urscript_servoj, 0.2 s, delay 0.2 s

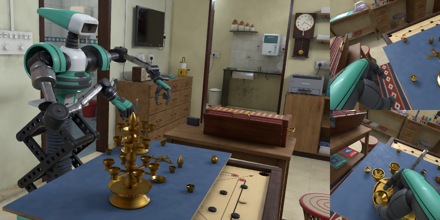R joints 45 28 -67 133 13 -89 86, 370 58 188, 1 36 -93, 100 1 1, 24, tips 15 20 124, 15 73 126, 6 45 62, -10 43 56, -22 42 51. L joints 36 99 -38 123 88 -36 37, 461 301 253, 0 -36 -93, -100 1 -1, 28, tips 15 -17 124, 15 -77 125, 6 -43 74, -10 -40 66, -21 -39 59. Torso joints 225. Base. Camera 1144 -1456 581, -35 92 -20, 93 36 6
servoj([0.7863, 0.4869, -1.1773, 2.3198, 0.2287, -1.5612, 1.4952]) # right
rq_move(191) # right
set_thumb([0.015, 0.020, 0.124]) # right
set_index([0.015, 0.073, 0.126]) # right
set_middle([0.006, 0.045, 0.062]) # right
set_ring([-0.010, 0.043, 0.056]) # right
set_little([-0.022, 0.042, 0.051]) # right
servoj([0.6317, 1.7280, -0.6555, 2.1546, 1.5437, -0.6225, 0.6455]) # left
rq_move(180) # left
set_thumb([0.015, -0.017, 0.124]) # left
set_index([0.015, -0.077, 0.125]) # left
set_middle([0.006, -0.043, 0.074]) # left
set_ring([-0.010, -0.040, 0.066]) # left
set_little([-0.021, -0.039, 0.059]) # left
set_torso([0.225])
set_base([0.000, 0.000, 0.0000])

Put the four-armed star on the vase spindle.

servoj([0.9332, 0.3635, -1.0611, 2.3998, 0.4234, -1.8001, 1.4720]) # right
rq_move(180) # right
set_thumb([0.015, 0.017, 0.124]) # right
set_index([0.015, 0.077, 0.126]) # right
set_middle([0.006, 0.043, 0.071]) # right
set_ring([-0.010, 0.040, 0.062]) # right
set_little([-0.022, 0.041, 0.054]) # right
servoj([0.6310, 1.7278, -0.6565, 2.1536, 1.5441, -0.6213, 0.6441]) # left
rq_move(179) # left
set_thumb([0.015, -0.016, 0.124]) # left
set_middle([0.006, -0.044, 0.074]) # left
set_ring([-0.010, -0.041, 0.066]) # left
set_base([0.000, 0.000, -0.0005])
